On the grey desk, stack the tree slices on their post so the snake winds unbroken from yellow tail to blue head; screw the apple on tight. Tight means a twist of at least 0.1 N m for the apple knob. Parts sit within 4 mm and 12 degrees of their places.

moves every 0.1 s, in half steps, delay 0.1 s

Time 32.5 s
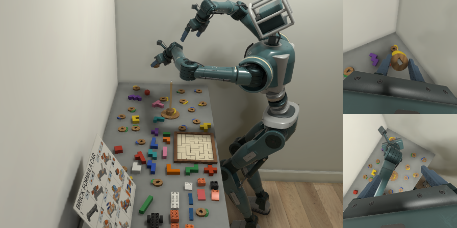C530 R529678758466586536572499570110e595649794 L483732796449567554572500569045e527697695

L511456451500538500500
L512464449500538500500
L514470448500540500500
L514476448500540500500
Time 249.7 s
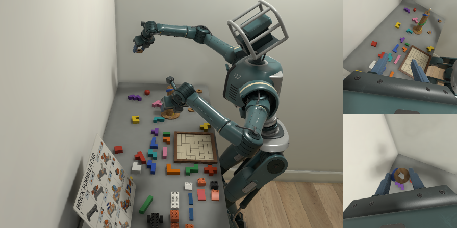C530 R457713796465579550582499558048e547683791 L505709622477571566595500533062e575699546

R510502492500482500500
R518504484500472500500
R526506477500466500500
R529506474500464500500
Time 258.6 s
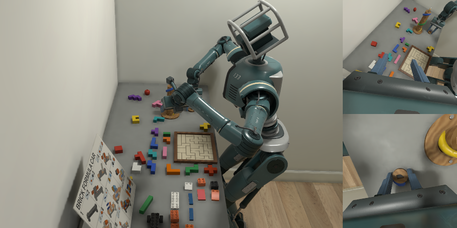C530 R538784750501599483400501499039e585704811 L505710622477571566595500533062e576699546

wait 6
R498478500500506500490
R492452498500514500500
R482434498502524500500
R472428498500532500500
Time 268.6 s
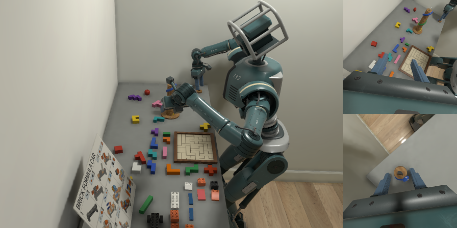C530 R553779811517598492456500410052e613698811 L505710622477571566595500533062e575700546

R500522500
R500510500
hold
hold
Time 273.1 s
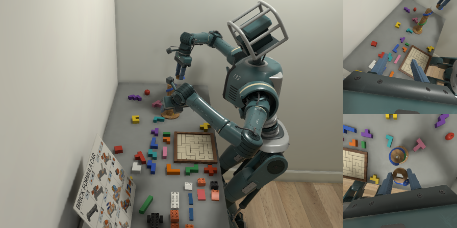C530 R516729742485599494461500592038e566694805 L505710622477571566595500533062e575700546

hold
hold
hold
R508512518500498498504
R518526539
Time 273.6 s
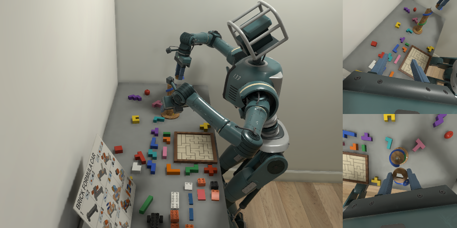C530 R516729741484598494464500593038e565694805 L505710622477571566595500533062e575700546

R527542562
R534552576
R537558580
R539558579
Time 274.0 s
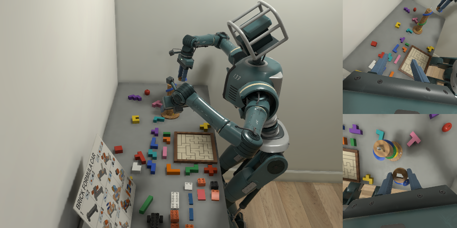C530 R521737753484599494463500593039e581698810 L505710622477571566595500533062e575700546

R539558579
R539558579
R541560579
R541560579e586496491
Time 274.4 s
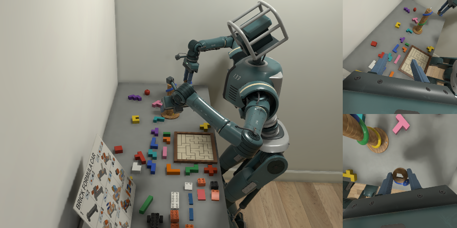C530 R530750771485599494463500593039e603699812 L505710622477571566595500533062e575700546

R544560578
R544560578
R544564576
R542562569
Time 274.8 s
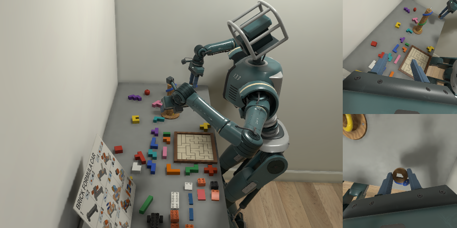C530 R540763788485599494463500593039e620697809 L505710622477571566595500533062e575700546

R532554548
R520544529500502500500e511502496
R509526514
R501508504
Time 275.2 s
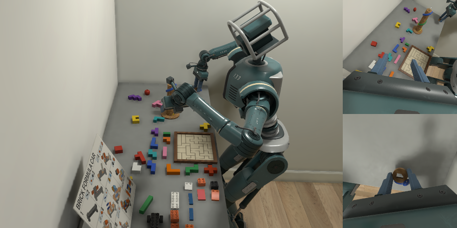C530 R547776799485599493463501593039e626696807 L505710622477571566595500533062e575700546

R500500500
hold
R500502500
R500516498
R500530498
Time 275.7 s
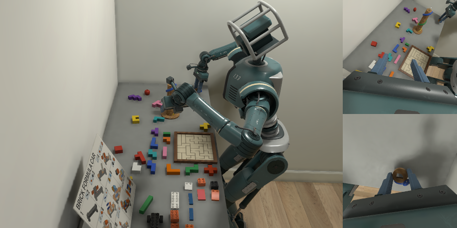C530 R547777800485599494464500593039e626696807 L505710622477571566595500533062e575700546

R500532500
R500526500
R498516500
R500508500
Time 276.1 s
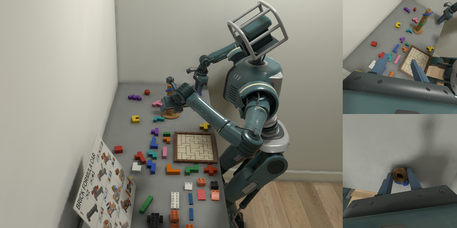C530 R547783799485599494464501593039e623696808 L505710622477571566595500533062e575700546

hold
hold
hold
R500500500500500500514
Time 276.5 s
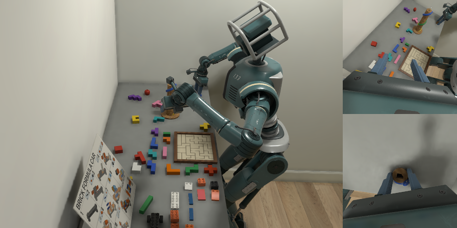C530 R547784799485599494464500593039e623696808 L505710622477571566595500533062e575700546

hold
hold
hold
R500494500
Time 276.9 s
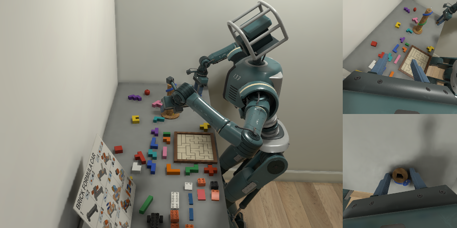C530 R547784799485599494464500593053e623696808 L505710622477571566595500533062e575700546

R500480500
R500468500
R500462500
R500464500e513504495
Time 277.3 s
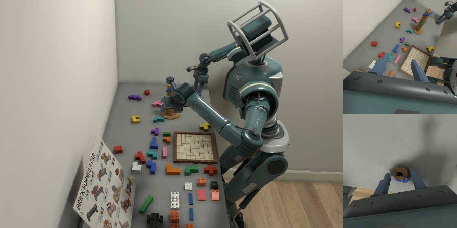C530 R547779799485599494464500593053e625696808 L505710622477571566595500533062e575700546

R500474500
R500486500
hold
hold
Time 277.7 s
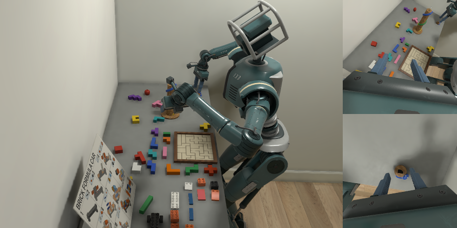C530 R547774799485599494464500593053e627696807 L505710622477571566595500533062e575699546

R500500500
hold
R498498500500496500500
R498494500500490500500
R498488500500484500500
R502484500500476500500
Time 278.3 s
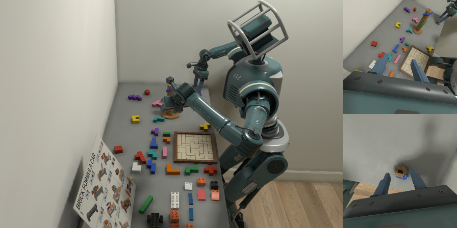C530 R547773799485599493459500591053e627696807 L505710622477571566595500533062e575699546

R504492501500476500500
R502512499500482500500
R500518498500488500500
R500510500
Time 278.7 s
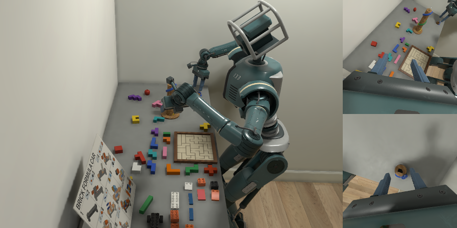C530 R548773799487599491445501584053e627696807 L505710622477571566595500533062e575699546

hold
hold
R500522500
R500542500
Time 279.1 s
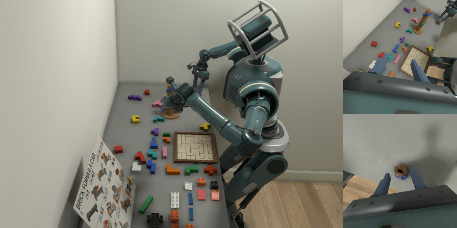C530 R547774799486599490444500583053e626696807 L505710622477571566595500533062e575699546

R500544500e488506506
R500536500e491510504
R500522500e493506503
R500510500e498500501
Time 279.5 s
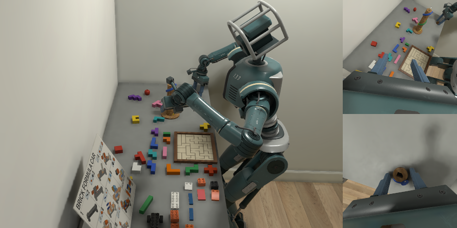C530 R548783799487599490444501583053e623697808 L505710622477571566595500533062e575700546

hold
hold
R500500500500500500479
hold
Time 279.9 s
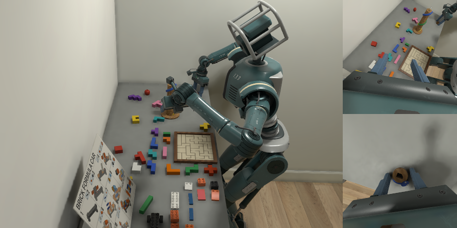C530 R548784799487599490444501583052e623697808 L505710622477571566595500533062e575700546

hold
hold
hold
hold
R497480497500500500490
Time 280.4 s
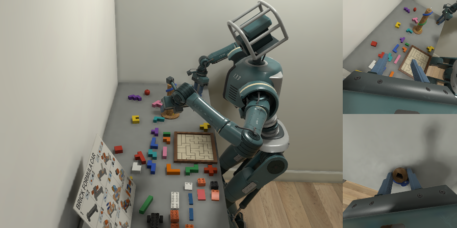C530 R548784799487599490444501583039e623697808 L505710622477571566595500533062e575700546

R492458490
R484438474
R473428457
R464428442
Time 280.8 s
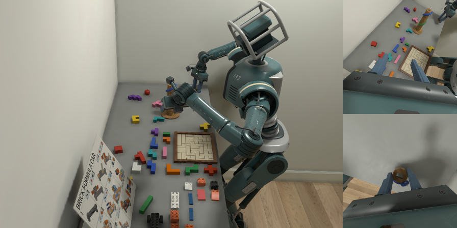C530 R545774795486599491444500583039e624696808 L505710622477571566595500533062e575700546

R460436433500498500500
R459444429
R459446427
R461446427
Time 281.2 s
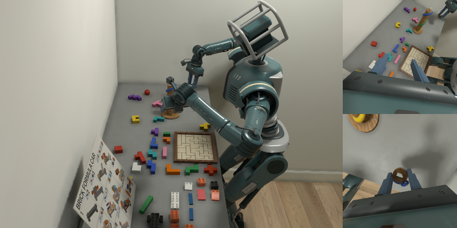C530 R536760781486599491444500583039e616697810 L505710622477571566594500533062e575700546

R462446425
R462446425
R463444428
R465442428
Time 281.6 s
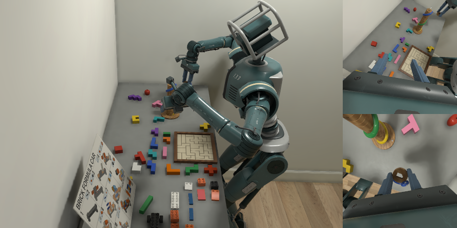C530 R528748765486599491444500583039e599699812 L505710622477571566595500533062e575700546

R467440429
R465436430e404484480 Le498500500
R465440437e413478476
R467452449500502500500e428478475
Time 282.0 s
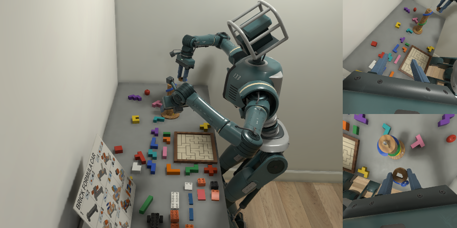C530 R520734750486599491444500583039e579698810 L505709622477571566594500533062e575700546

R471470465
R484486482
R495496495
hold
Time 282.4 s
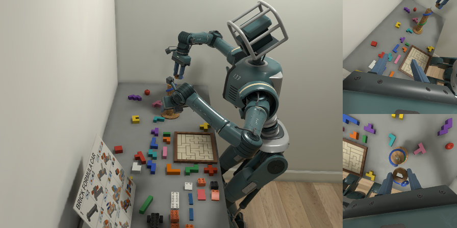C530 R515729743486599491445500583039e567694805 L505710622477571566595500533062e575700546

hold
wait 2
R484500490500500500504
R466500478
R459504472
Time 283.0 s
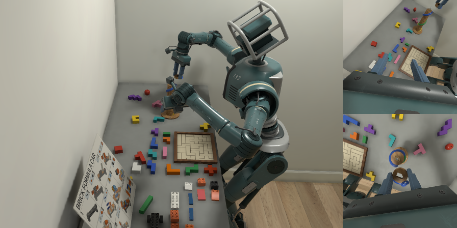C530 R514728742486599491445500583039e565694805 L505709622477571566595500533062e575700546

R465506475
R479510485
R489516493
R497522497
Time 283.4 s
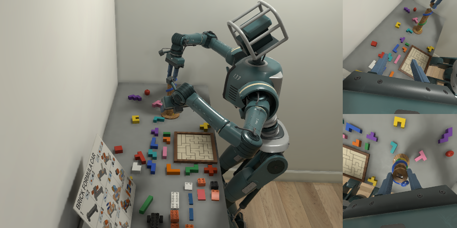C530 R506730737486599491445500583039e558694801 L505710622477571566594500533062e575700546

R500522500
R500522500
R500520500
R500512500
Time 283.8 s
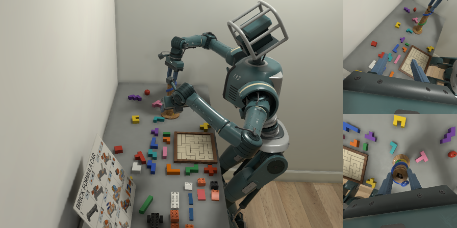C530 R506735737486599491445500583039e558696801 L505710622477571566595500533062e575700546

hold
hold
R500502502
R500504502
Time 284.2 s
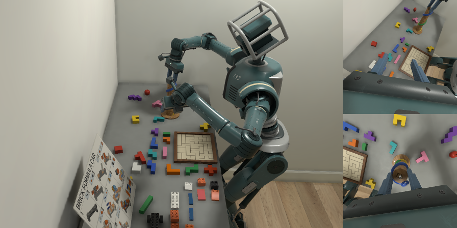C530 R506736737486599491445500583039e558696801 L505710622477571566595500533062e575700546

hold
R500504500
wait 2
R500502500500500498516
R501498502500498498500
R510484509500494500500
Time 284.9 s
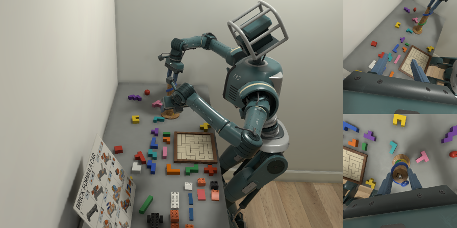C530 R506736737487599491444500583045e558696801 L505710622477571566595500533062e575700546

R518470519500488500500
R513464532502478499500
R502464544503468497493
R487480548503464495500
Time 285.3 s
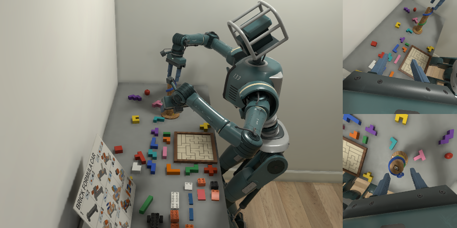C530 R508730742488599490434500575053e561695803 L505709622477571566595500533062e575700546

R476496550503464497500
R467510552505464497500
R465518555505464497500
R462526559504464499500
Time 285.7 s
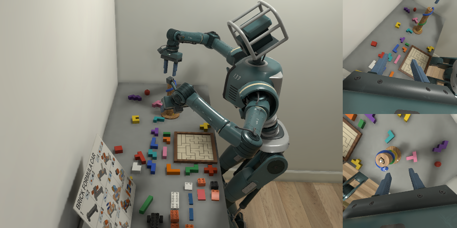C530 R503730754495599491416501555048e563696804 L505709622477571566595500533062e575700546

R459532560504464499500
R457536562504464499500
R455540560504464499500e489502493
R455546561504464499500
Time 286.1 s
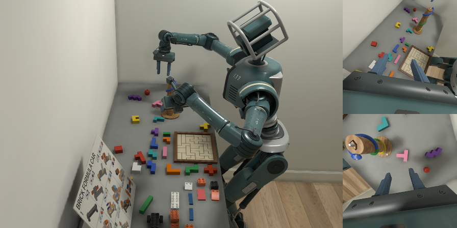C530 R494737767499600492405501530048e562698803 L505710622477571566594500533062e575700546

R455546561506462501500
R458550558506462501500
R458554556504462501500
R459554552504464501500
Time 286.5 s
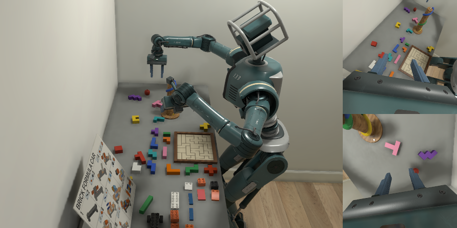C530 R485748780501600495400501502048e558700801 L505710622477571566594500533062e575700546

R459556552504464501500
R461558546504464501500
R463560543505462503500
R467558537505462503500
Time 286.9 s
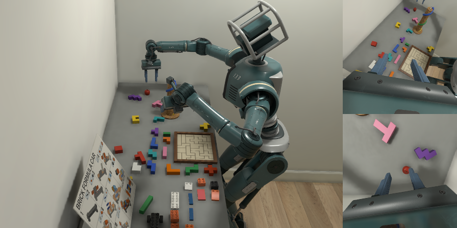C530 R476760791502600497403502475048e551703796 L505710622477571566594500533062e575700546

R470554530503466503500
R479546518504472501500
R490532510502478500500
R497516503501488502500
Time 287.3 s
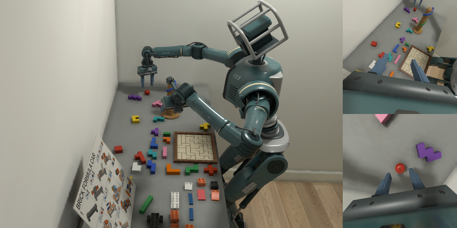C530 R471771797502600500412502453048e545708791 L505710622477571566594500533062e575700546

hold
hold
hold
R500520500
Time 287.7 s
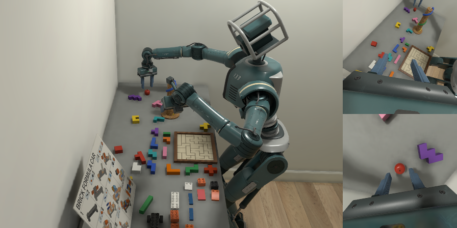C530 R471772797501600501413501450048e545709790 L505710622477571566595500533062e575700546

R500540500
R500544500
R500534500
R500522500
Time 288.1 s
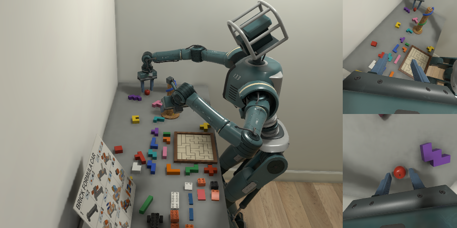C530 R471780797501600500413501450048e544711789 L505710622477571566595500533062e575700546

R500512500
hold
hold
R500500500500500500482
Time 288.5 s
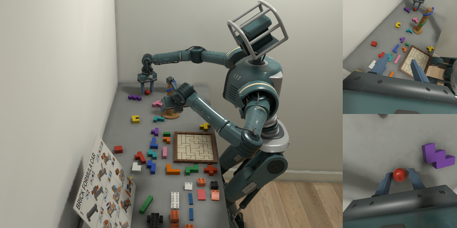C530 R471782797501600500413501450048e544713789 L505710622477571566595500533062e575700546

hold
hold
hold
hold
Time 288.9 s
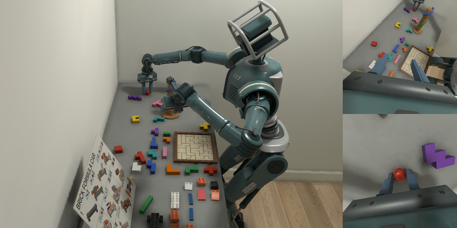C530 R471782797501600500413501450033e544713789 L505710622477571566595500533062e575700546

hold
R501478494500496500500
R503454486500488500500
R508432467500480500500
R510424447500472500500
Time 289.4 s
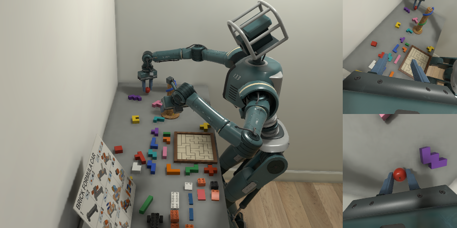C530 R471776795501600501416501445033e545711790 L505710622477571566595500533062e575700546

R513420433500466500500
R517424426499462498500
R519432424499464498500
R522434423500464500500
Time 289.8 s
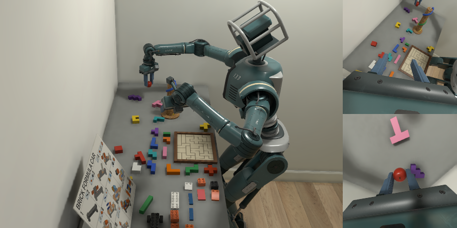C530 R474759780501600501433501425033e548704794 L505710622477571566595500533062e575700546

R524436421500462500500
R527438420499462498500
R531440419499464498500e492474492
R535440420500464500500e492472492
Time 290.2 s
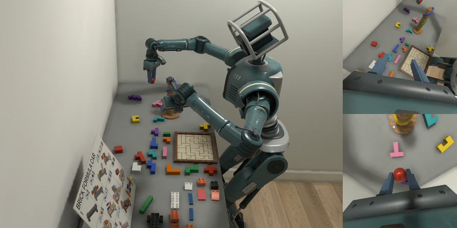C530 R480745763501600501457501410033e548700794 L505710622477571566595500533062e575700546

R538442423500464500500
R542446424499464498500
R548448425499464498500
R550454434500464500500
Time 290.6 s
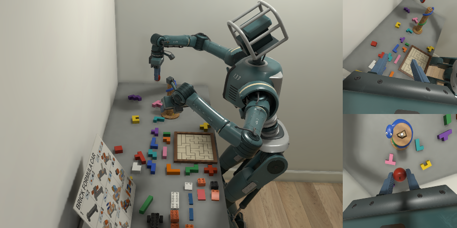C530 R489732746501600501483501401033e546694792 L505710622477571566595500533062e575700546

R541470456500472500500
R528486478498480500500
R514496493499490498500
R504500499500496500500
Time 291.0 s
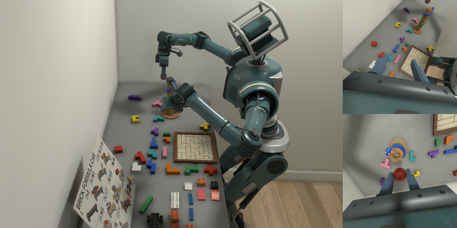C530 R496727737500600500502500400033e545692791 L505710622477571566595500533062e575700546

R500500500
R500500500500500500500
R502500500
R518500502
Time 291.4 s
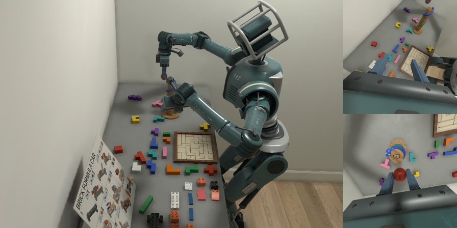C530 R497727737500600501503501400033e545692791 L505710622477571566595500533062e575700546

R536500502
R543500502
R539502501
R525506500
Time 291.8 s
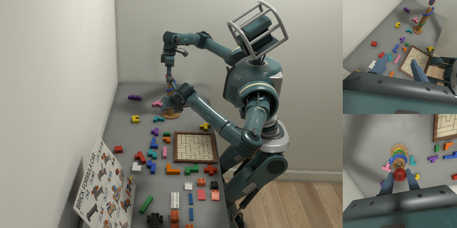C530 R504727738500600501503501400033e548692794 L505709622477571566595500533062e575700546

R512508501
R504512501
R500516500
R500514500
